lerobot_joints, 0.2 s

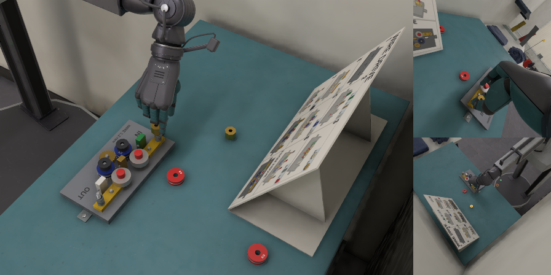R joints -14 86 150 -37 -81 84, 716 53 105, -1 0 -100, 40 -92 -1, 18, tips 15 21 122, 15 73 123, 6 36 86, -8 30 75, -18 31 68. Torso joints 703. Base. Camera 1230 -417 890, -41 48 -77, 75 66 1
{"j1.pos": -13.6, "j2.pos": 85.7, "j3.pos": 150.0, "j4.pos": -36.6, "j5.pos": -81.2, "j6.pos": 84.4, "grip.pos": 20, "thumb_x.pos": 14.6, "thumb_y.pos": 21.5, "thumb_z.pos": 122.2, "index_x.pos": 15.4, "index_y.pos": 73.3, "index_z.pos": 123.3, "middle_x.pos": 5.8, "middle_y.pos": 36.1, "middle_z.pos": 86.0, "ring_x.pos": -8.1, "ring_y.pos": 30.3, "ring_z.pos": 75.4, "little_x.pos": -18.0, "little_y.pos": 30.7, "little_z.pos": 67.9, "t1.pos": 702.8, "forward.pos": 0.0, "left.pos": 0.0, "turn_left.pos": 0.0}

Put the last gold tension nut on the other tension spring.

{"j1.pos": -14.2, "j2.pos": 85.6, "j3.pos": 142.7, "j4.pos": -34.2, "j5.pos": -71.0, "j6.pos": 70.3, "grip.pos": 19, "thumb_x.pos": 14.9, "thumb_y.pos": 21.7, "thumb_z.pos": 122.4, "index_x.pos": 15.3, "index_y.pos": 73.3, "index_z.pos": 123.3, "middle_x.pos": 5.8, "middle_y.pos": 35.9, "middle_z.pos": 86.0, "ring_x.pos": -8.6, "ring_y.pos": 30.8, "ring_z.pos": 77.0, "little_x.pos": -17.8, "little_y.pos": 31.0, "little_z.pos": 69.1, "t1.pos": 702.8, "forward.pos": 0.1, "left.pos": 0.1, "turn_left.pos": 0.0}
